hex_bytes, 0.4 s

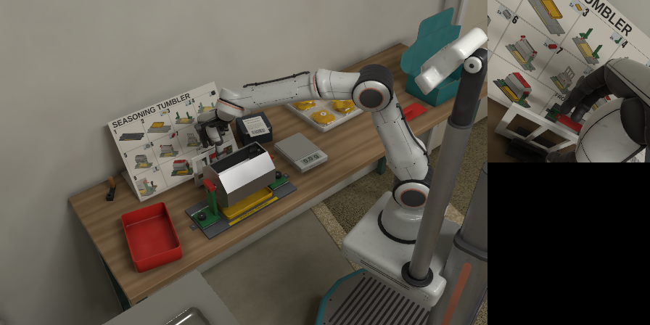R -177 1072 1305, -1 100 0, -50 0 87, 59, tips 22 24 177, 33 105 178, 8 104 178, -14 57 94, -30 56 85. Base. Camera 1218, -4 66 75, 100 7 0

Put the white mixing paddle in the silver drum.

800800800800800800AEA80185480080079D8008067AF800800800800800800800800800800
